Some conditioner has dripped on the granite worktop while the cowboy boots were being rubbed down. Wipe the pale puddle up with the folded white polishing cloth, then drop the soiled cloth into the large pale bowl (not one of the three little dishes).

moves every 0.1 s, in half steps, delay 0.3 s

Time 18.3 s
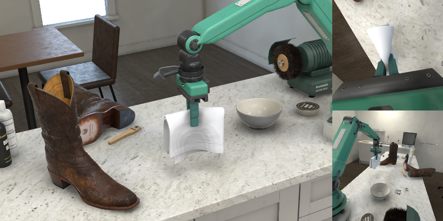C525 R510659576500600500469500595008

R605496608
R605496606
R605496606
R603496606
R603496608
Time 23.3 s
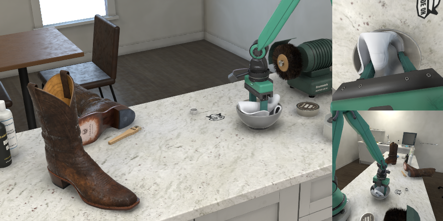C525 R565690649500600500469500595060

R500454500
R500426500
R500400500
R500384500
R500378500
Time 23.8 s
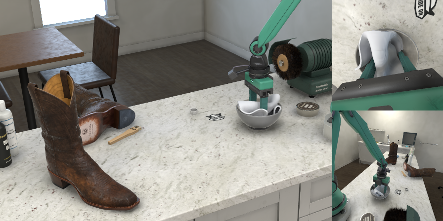C525 R565686649500600500469500595060

R500378500
R500394500
R500416500
R500446500
R500472500
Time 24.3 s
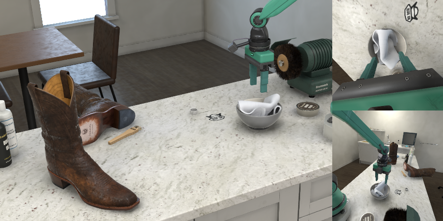C525 R565663649500600500469500595060

hold
hold
hold
hold
hold
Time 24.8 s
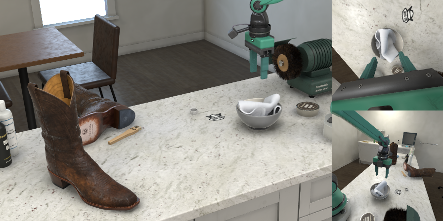C525 R565654649500600500469500595060

hold
hold
hold
hold
hold
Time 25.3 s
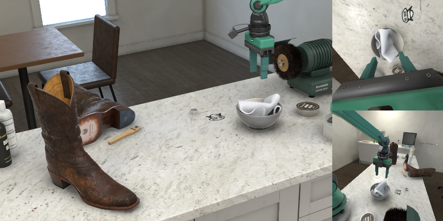C525 R565654649500600500469500595060

hold
hold
hold
hold
hold
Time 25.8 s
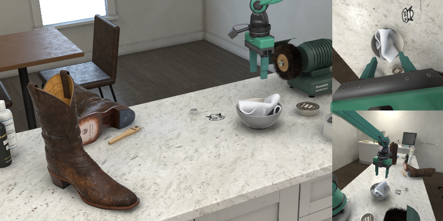C525 R565654649500600500469500595060

hold
hold
hold
hold
hold
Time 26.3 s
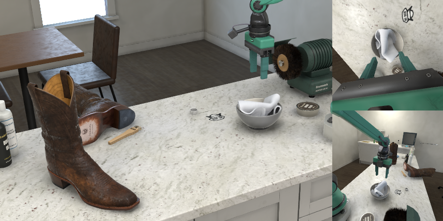C525 R565654649500600500469500595060

done
